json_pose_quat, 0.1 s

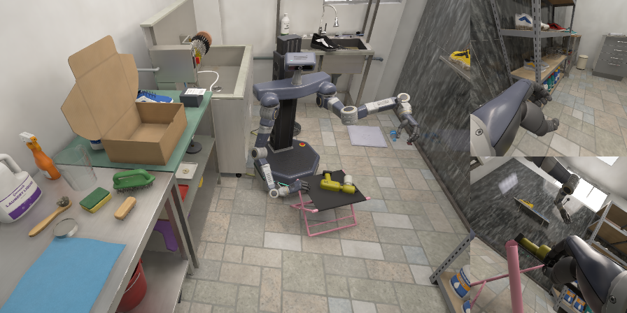R 413 -60 297, 19 86 -47, 3 48 88, 1, tips 15 40 123, 21 56 125, 4 56 125, -12 53 121, -27 54 109. L 620 351 742, 33 -60 -73, -94 -28 -20, 41, tips 15 -19 124, 21 -75 125, 4 -75 125, -12 -75 122, -27 -77 109. Base. Camera 1450 -845 1616, -74 21 -64, 31 95 -5
{"right": {"position": [0.413, -0.060, 0.297], "rotation": [0.075, 0.062, 0.856, 0.508], "gripper": 0.001, "thumb": [0.015, 0.040, 0.123], "index": [0.021, 0.056, 0.125], "middle": [0.004, 0.056, 0.125], "ring": [-0.012, 0.053, 0.121], "little": [-0.027, 0.054, 0.109]}, "left": {"position": [0.620, 0.351, 0.742], "rotation": [0.138, 0.723, -0.585, 0.340], "gripper": 0.041, "thumb": [0.015, -0.019, 0.124], "index": [0.021, -0.075, 0.125], "middle": [0.004, -0.075, 0.125], "ring": [-0.012, -0.075, 0.122], "little": [-0.027, -0.077, 0.109]}, "base": [0.000, 0.000, 0.000]}

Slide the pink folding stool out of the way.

{"right": {"position": [0.419, -0.042, 0.293], "rotation": [0.071, 0.065, 0.862, 0.498], "gripper": 0.000, "thumb": [0.018, 0.066, 0.111], "index": [0.020, 0.041, 0.119], "middle": [0.005, 0.047, 0.120], "ring": [-0.011, 0.048, 0.119]}, "left": {"position": [0.621, 0.351, 0.742], "thumb": [0.015, -0.018, 0.124]}}
